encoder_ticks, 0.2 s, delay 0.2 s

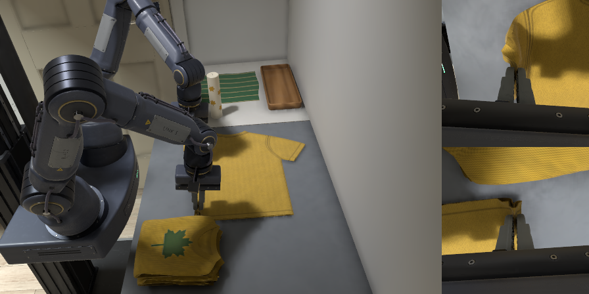R joints -7 31 8 113 -28 52 -55, 386 -139 816, -12 0 -99, -99 0 12, 4. L joints -3 27 22 115 -30 59 -45, 356 107 855, -12 0 -99, 99 0 -12, 3. Torso joints 423. Base. Camera 495 -839 1538, -4 79 -61, 100 -1 -8
1970,2403,2136,3328,1727,2639,1428,4,2014,2355,2301,3356,1712,2717,1536,3,423,0,0,2048

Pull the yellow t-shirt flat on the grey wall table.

1992,2449,2151,3232,1780,2758,1372,3,2026,2421,2305,3197,1765,2874,1462,2,423,0,0,2048
